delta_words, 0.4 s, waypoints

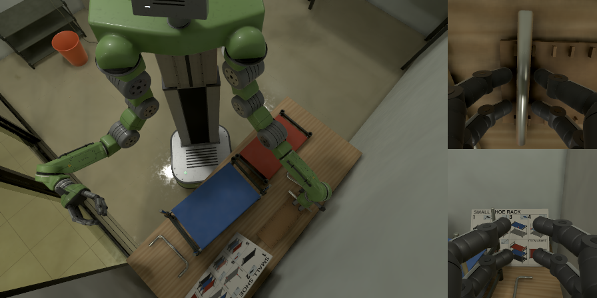R -409 907 82, 79 0 -62, -62 0 -79, 20, tips 18 -18 147, 18 18 147, -18 18 147, -18 -18 147. L 430 1281 196, 0 100 0, -71 0 -71, 20, tips 19 18 147, 18 -18 146, -18 -18 146, -18 18 146. Base. Camera 1303, 3 94 35, 100 -3 0

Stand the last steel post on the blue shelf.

R right 1 near 1 tipaway 0 open 1t500500499i500500500m500500500r500500500 L left 1 down 6 away 1 cw 1 close 15t500491500i500508500m500507500r500493500 B499500500
